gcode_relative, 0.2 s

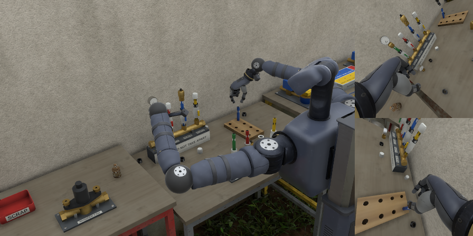R 694 -153 170, 0 1 -100, 57 82 1, 14, tips 15 27 124, 15 67 125, 6 43 74, -10 40 66, -21 39 60. L 500 393 253, 0 0 -100, -87 50 0, 16, tips 15 -25 124, 15 -69 125, 6 -43 74, -10 -40 66, -21 -39 60. Base. Camera -756 1034 1173, 75 -42 -50, -53 -85 -8

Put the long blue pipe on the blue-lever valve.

T1 G91 G1 X23.9 Y-21.4 Z-8.0 A-0.2 B0.0 C-0.2 S14.1
T2 G91 G1 X0.0 Y0.0 Z0.0 A0.0 B0.0 C0.0 S16.3
